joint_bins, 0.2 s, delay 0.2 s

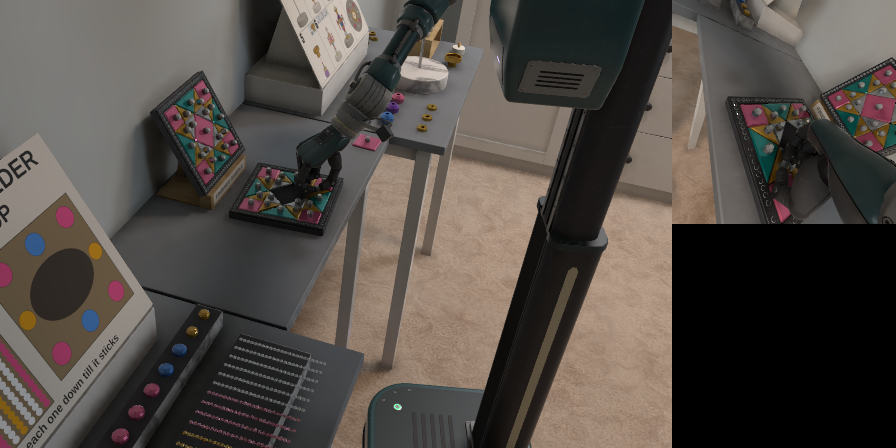R joints 27 66 -81 113 0 -28 61, 368 -175 814, 4 3 -100, 86 51 5, 3, tips 18 33 106, 19 58 108, 7 45 65, -10 42 58, -22 41 52. Torso joints 827. Base. Camera 333 1042 1640, -1 -80 -60, -100 -5 8

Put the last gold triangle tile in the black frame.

129 129 128 130 130 127 127 24 128 126 129 128 130 128 128 128 128 128 128 128 128 128 128 128 128 128 128
